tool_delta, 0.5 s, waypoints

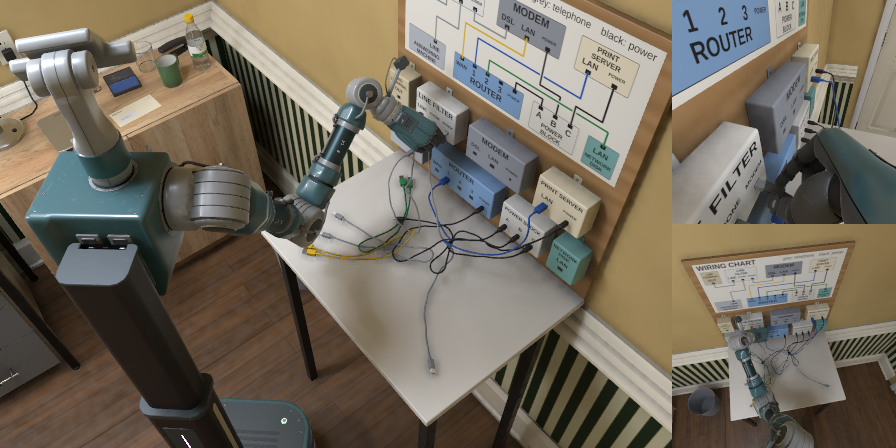R 167 991 1094, 49 79 37, 62 -2 -78, 1, tips 17 36 124, 16 58 125, 7 45 62, -10 43 56, -22 42 51. Base. Camera 1248, -6 76 65, 100 8 0

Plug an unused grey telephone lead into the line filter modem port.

R502500501500500500499t502516494i503484493m500500500r500500500l500500500 B500500500
